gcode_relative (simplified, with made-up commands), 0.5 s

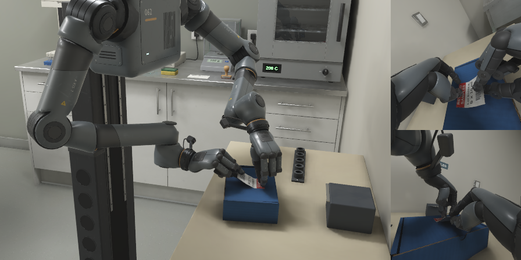R 402 -47 89, 80 28 -54, 61 -40 69, 0, tips 16 38 123, 24 49 124, 6 45 67, -13 42 60. L 472 -36 80, 12 -12 -99, -69 71 -17, 3, tips 16 -33 123, 25 -60 125, 6 -44 75, -13 -40 67. Base. Camera 757 -1067 613, -41 85 -35, 90 44 1

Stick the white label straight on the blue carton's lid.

T1 M100 (thumb) -1.1 -4.9 1.1
T1 M100 (index) 0.0 3.6 0.8
T1 M100 (middle) 0.0 0.0 -1.0
T2 G91 G1 X0.1 Y-0.2 Z11.4 A0.0 B0.0 C0.0 S5.9
T2 M100 (thumb) -0.2 0.7 0.6
